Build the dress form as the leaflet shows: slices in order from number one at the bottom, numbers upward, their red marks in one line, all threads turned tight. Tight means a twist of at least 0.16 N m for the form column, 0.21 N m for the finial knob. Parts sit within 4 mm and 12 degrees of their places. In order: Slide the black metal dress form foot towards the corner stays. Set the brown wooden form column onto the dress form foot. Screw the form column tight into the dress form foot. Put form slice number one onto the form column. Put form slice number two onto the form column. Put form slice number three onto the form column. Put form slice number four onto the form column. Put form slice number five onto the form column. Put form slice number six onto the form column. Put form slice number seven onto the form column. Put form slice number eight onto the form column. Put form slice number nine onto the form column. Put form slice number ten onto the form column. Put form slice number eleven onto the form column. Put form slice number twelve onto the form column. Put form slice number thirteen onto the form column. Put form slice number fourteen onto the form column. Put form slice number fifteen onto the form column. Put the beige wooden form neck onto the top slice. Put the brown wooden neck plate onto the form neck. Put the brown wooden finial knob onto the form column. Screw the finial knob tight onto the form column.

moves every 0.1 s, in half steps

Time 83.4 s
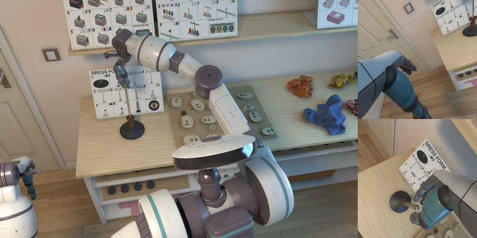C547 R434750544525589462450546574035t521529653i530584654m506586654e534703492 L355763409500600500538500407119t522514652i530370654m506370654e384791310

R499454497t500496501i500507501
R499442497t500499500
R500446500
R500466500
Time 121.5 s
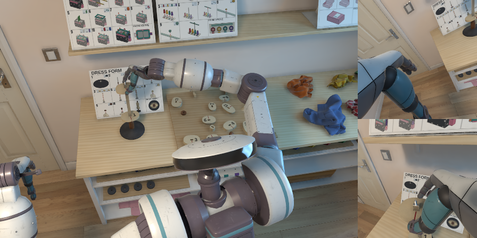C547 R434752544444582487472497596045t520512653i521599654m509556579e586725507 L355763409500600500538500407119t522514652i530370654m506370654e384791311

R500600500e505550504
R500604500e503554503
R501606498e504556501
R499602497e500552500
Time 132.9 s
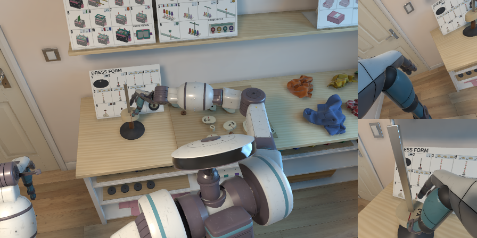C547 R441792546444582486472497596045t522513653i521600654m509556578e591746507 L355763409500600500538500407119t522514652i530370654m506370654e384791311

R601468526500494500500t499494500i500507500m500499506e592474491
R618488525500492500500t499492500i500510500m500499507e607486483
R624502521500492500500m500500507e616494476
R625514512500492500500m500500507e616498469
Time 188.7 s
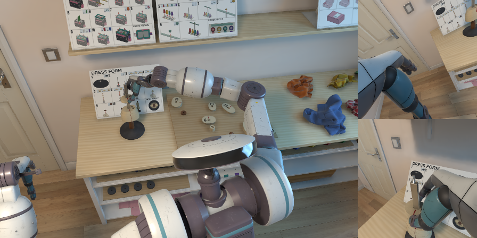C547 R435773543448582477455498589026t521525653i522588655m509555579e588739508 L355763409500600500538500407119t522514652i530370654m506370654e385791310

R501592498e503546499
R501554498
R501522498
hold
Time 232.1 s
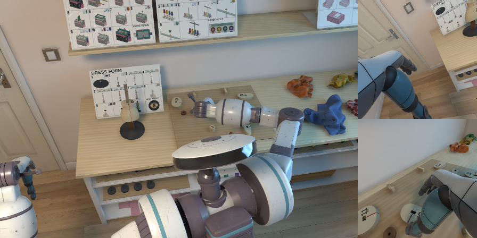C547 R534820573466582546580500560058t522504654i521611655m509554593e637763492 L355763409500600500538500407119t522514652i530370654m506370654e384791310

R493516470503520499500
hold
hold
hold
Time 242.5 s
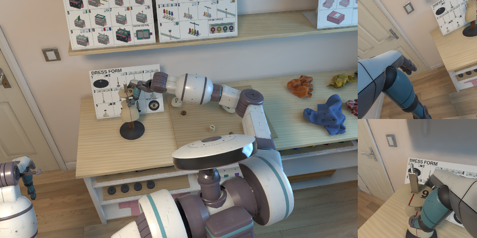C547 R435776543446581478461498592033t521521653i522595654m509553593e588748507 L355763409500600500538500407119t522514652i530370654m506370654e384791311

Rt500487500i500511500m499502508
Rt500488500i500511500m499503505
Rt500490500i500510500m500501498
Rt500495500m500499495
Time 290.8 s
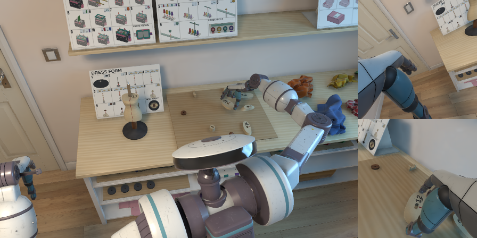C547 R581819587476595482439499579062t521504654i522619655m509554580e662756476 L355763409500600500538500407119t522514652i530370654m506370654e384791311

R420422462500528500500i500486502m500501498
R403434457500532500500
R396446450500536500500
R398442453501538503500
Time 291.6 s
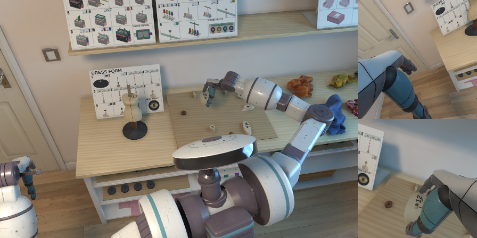C547 R543794569470595497486499599063t522504654i521619655m509555578e658746481 L355763409500600500538500407119t522514652i530370654m506370654e384791311

R392442451500552500500e411488565
R391442448501552498500
R391444448499554497500
R390442450499554497500e351478572
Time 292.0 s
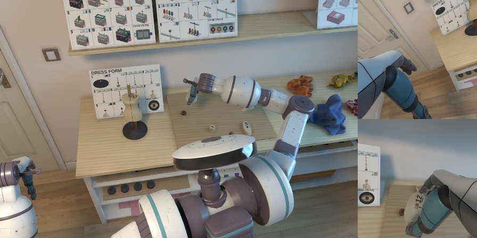C547 R521782559470595508523499597063t522504654i521619655m509555578e638744494 L355763409500600500538500407119t522514652i530370654m506370654e384791311

R390442450499554497500e341470565
R389444448497554497500e332454555
R389444448497554497500e328416541
R388442450497554495500e323376523
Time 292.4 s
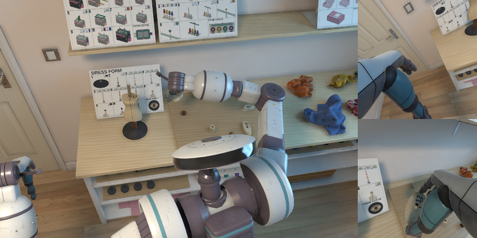C547 R499770549474595519559500581063t522504654i521619655m509555578e605734506 L355763409500600500538500407119t522514652i530370654m506370654e384791311

R391440448499552496500e328360503
R391440448499550497500e331362481
R392440451498548499500e331366462
R392440451496546499500e336372443
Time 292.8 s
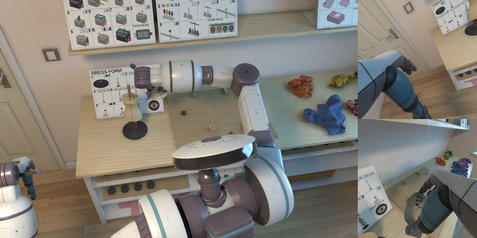C547 R474757538485595527587500550063t522504654i521619655m509555578e570706503 L355763409500600500538500407119t522514652i530370654m506370654e384791311

R392438451498544499500e339384427
R393440449498540499500e341404415
R392440451500536500500e347422404
R396440452500532500500e352438395
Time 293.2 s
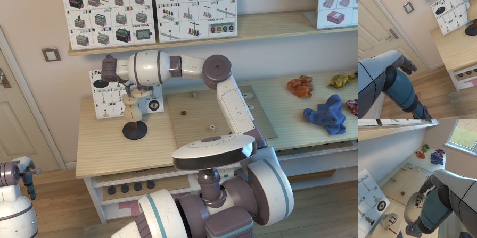C547 R451744528494595529598499522063t522504654i521619655m509555578e537685486 L355763409500600500538500407119t522514652i530370654m506370654e384791311

R407448458500526500500e373456396
R425456466500518500500e392472407
R456474481e437488443
R485490493502502501500e478494478
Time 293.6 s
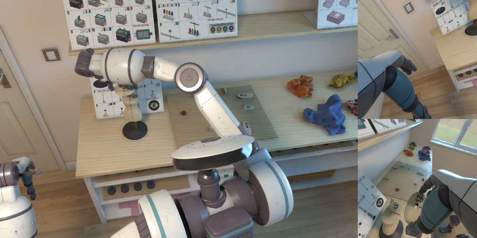C547 R436736521499596529600499508063t522504654i521619655m509555578e515679468 L355763409500600500538500407119t522514652i530370654m506370654e384791311

hold
hold
hold
hold
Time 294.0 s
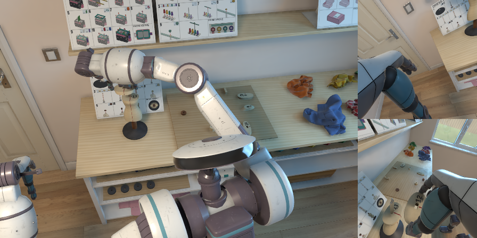C547 R436735521499595530600499507063t522504654i521619655m509555578e515679467 L356763409500600500538500407119t522514652i530370654m506370654e384791311

R497500497
R496500499
R498500499
hold
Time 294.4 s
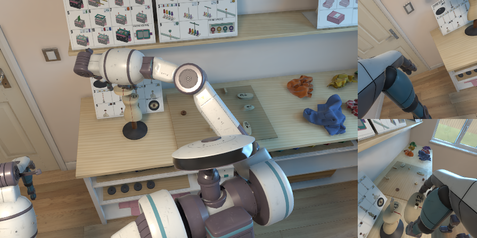C547 R435735520499595530600499508063t522504654i521619655m509555578e514679467 L355763409500600500538500407119t522514652i530370654m506370654e384791311

hold
hold
R502500530
R504502563498502499500
R507508580
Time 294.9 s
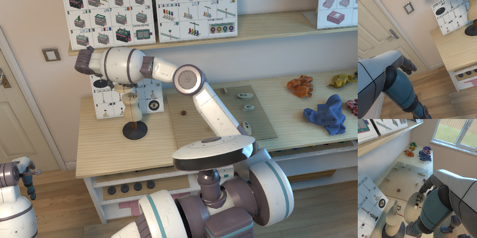C547 R436735526499596529600499507063t522504654i521619655m509555578e513682468 L355763409500600500538500407119t522514652i530370654m506370654e384791311

R505510580
R504508565500500500500
R502508545
R502514524
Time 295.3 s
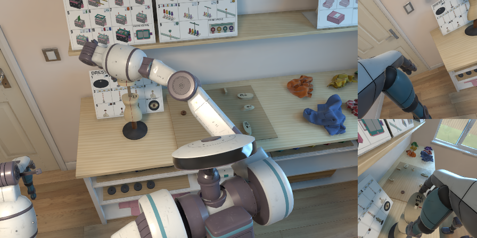C547 R436737539499596528600499506063t522504654i521619655m509555578e508691470 L355763409500600500538500407119t522514652i530370654m506370654e384791311

R501522511
R501526504
R499528502e512514515
R500528500e511518518
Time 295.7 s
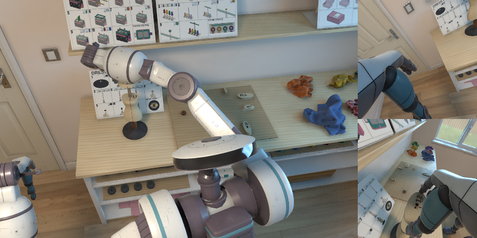C547 R437742541499596529600499507063t522504654i521619655m509555578e509693472 L355763409500600500538500407119t522514652i530370654m506370654e384791311

R500532500e508518515
R500542500e508526520
R500552500e511534525
R500568500e512542527
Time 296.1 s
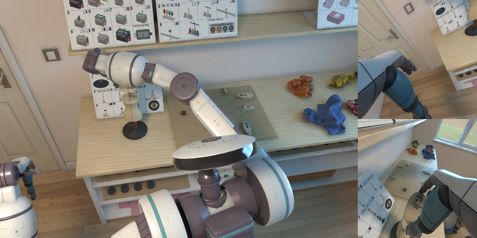C547 R437749541499596529600499507063t522505654i521619655m509555578e511699476 L355763409500600500538500407119t522514652i530370654m506370654e384791311

R500574500t499514500i501486502e512546527
R500564500e509542522
R500544500e504530514
R499522497e502518507
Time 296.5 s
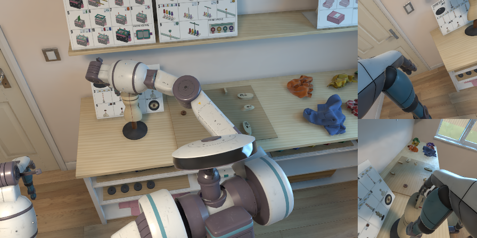C547 R437764541499596529600499507063t521504653i521619655m509555578e513707481 L355763409500600500538500407119t522514652i530370654m506370654e384791311

hold
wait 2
R500502500t500507500i500493501
Rt499500500i500499500
Rt500499500i500501500
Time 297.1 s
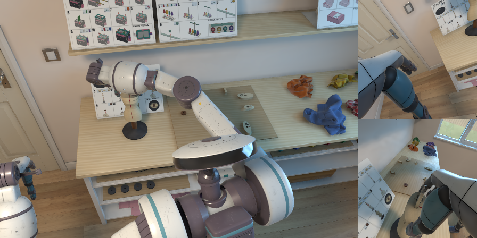C547 R437764541499596529600499507064t521504653i522621655m509555578e513708481 L355763409500600500538500407119t522514652i530370654m506370654e384791311

R499496497
R500478487t500499500i500500501e504476493
R501460471i500501500e510452489
R504456444500500500500t500495500i500504499m500500502e520440490
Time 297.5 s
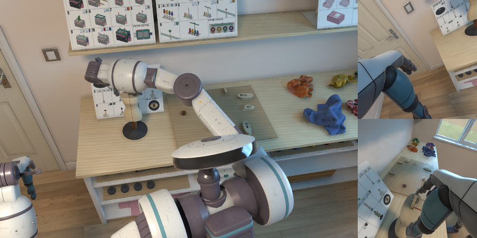C547 R437759537499596529600499507066t521502653i522621655m509555578e514703480 L355763409500600500538500407119t522514652i530370654m506370654e384791311

R507468422t500490500m500499507e523440493
R507478416e524446491
R505482423m500500507e516454489
R503490453t501498500i500499500m500500507
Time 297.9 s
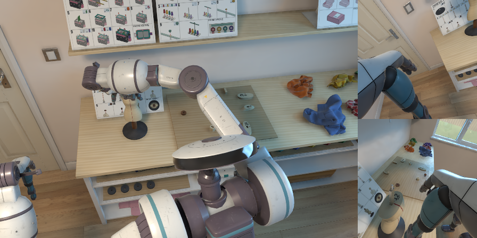C547 R438755521498595530600499507077t521493653i522626654m509554587e518692478 L355763409500600500538500407119t522514652i530370654m506370654e384791311

Rm500500507
Ri500499500
hold
hold
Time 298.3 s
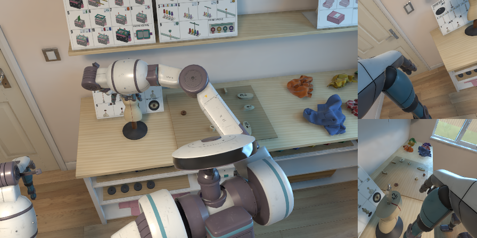C547 R438755520499596529600499507077t522492653i522624654m509554592e519691478 L355763409500600500538500407119t522514652i530370654m506370654e384791311

hold
hold
hold
R501500503
hold
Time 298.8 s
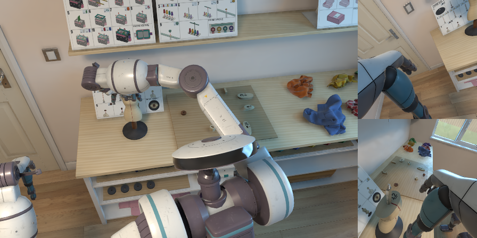C547 R438754520499596529600499507077t522492653i522624654m509554592e519691478 L355763409500600500538500407119t522514652i530370654m506370654e384791311

hold
hold
R538514506500494500500t500503500i500495500
R578528514498486499500t500507500i500491500e586472539
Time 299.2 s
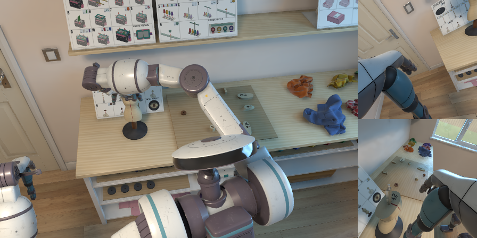C547 R440756520499596529600499508076t522492653i522622654m509554592e522690480 L355763409500600500538500407119t522514652i530370654m506370654e384791311

R611538521496480501500t500510500i500490500e616466550
R624540521494476500500t500510500i500490500e629472550
R626544519494472498500t500510500e636484548
R623544518495468496500t500509500i500494500e635488539
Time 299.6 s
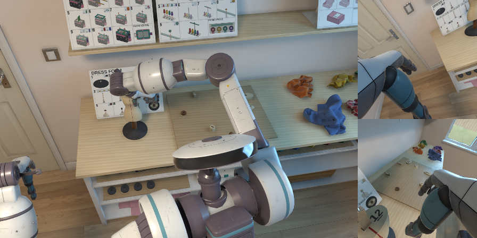C547 R465764525494596526597499526057t522505654i522609654m509554592e548684490 L356763409500600500538500407119t522514652i530370654m506370654e385791311

R620544519495466496500t500504500i500495500e637492531
R622544520495464496500t500503500e638496523
R626546521495462496500t500501500i500497500e642506518
R626544521495460496500t499506500i500493500m500500498e647508509
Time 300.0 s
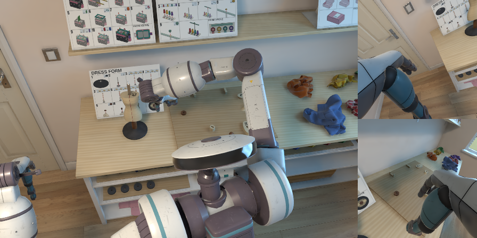C547 R490774529490597521586498550049t522510653i522605654m509554592e577684495 L355763409500600500538500407119t522514652i530370654m506370654e385792311

R623542523496460494500t499501500i499500500m500500501e647510501
R622544526496458494500i500502500m500500501e650520493
R620542532497458495500e652526486
R620542538497458495500e651534477
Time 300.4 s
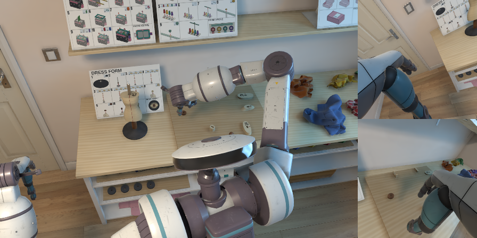C547 R516783534488598515567497574047t521512654i522604654m509554593e609688494 L355763409500600500538500407119t522514652i530370654m506370654e385792311

R619538547497458495500e651538466
R617540554497458495500e647546459
R612536561499458496500e636550453
R609534566499460496500e629562450
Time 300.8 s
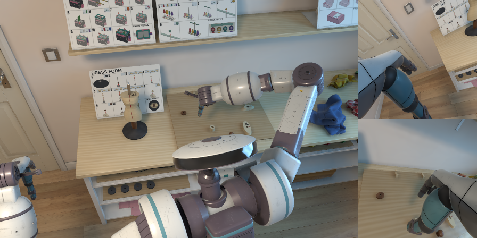C547 R540791545489599509540496591048t521511654i522604654m509554593e639696486 L355763409500600500538500407119t522514652i530370654m506370654e384791311

R606532574501462496500e625588449
R604532579501464496500e618616449
R602530587501466496500e598622453
R602528591503468497500e574604457
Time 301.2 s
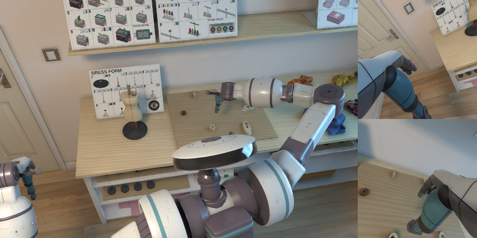C547 R561798560491599506514495599048t521511654i522604654m509554593e662717476 L355763409500600500538500407119t522514652i530370654m506370654e384791311

R600528591503472499500e550566464
R598526590503476499500
R596524591503482499500
R596524591502488501500
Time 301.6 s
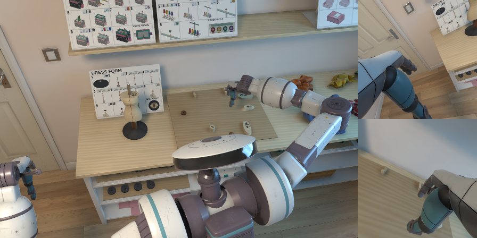C547 R582803579492600505495495600048t521511654i522604654m509554593e669727470 L355763409500600500538500407119t522514652i530370654m506370654e384791311

R595526593e494506504
R595526593502500501500e487502515
R593524593e478504522
R594526591e474506527
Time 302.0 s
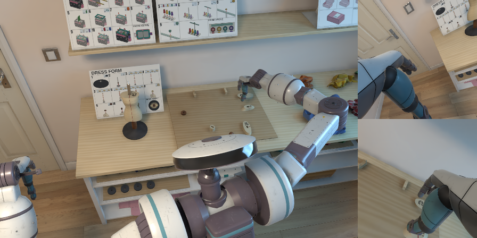C547 R602809597492600505492495600048t521511654i522604654m509554593e667728473 L355763409500600500538500407119t522514652i530370654m506370654e385791311

R594526591
R589530587
R565546564
R536558537
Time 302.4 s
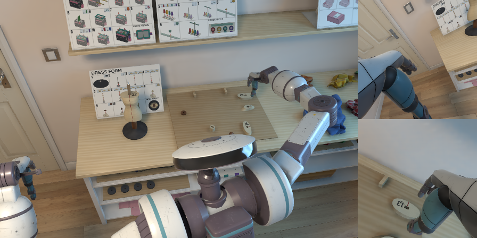C547 R618815613491600504492495600048t521511654i522605654m509554593e660733480 L355763409500600500538500407119t522514652i530370654m506370654e384791311

R511542516
hold
R497498501
hold
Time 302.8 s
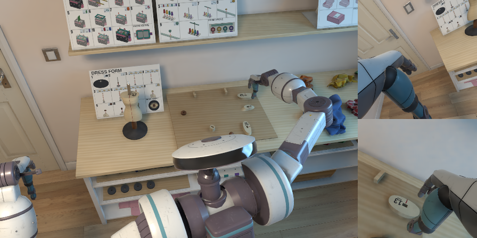C547 R621822616491599505493494600048t521511654i522605654m509554593e658736481 L355763409500600500538500407119t522514652i530370654m506370654e384791311

R499500502
hold
R490510505t500503500i499496500
R472524508500498500500t500504500i499495500e477500518
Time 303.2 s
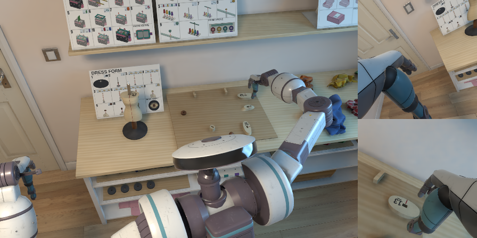C547 R621822616491599505493494600047t521512654i521604654m509554593e657736482 L355763409500600500538500407119t522514652i530370654m506370654e384791311

R463536509t500504500i500495500
R468538508t500504500i500495500
R481534506t500504500i500495500
R491520503t500504500i500495500
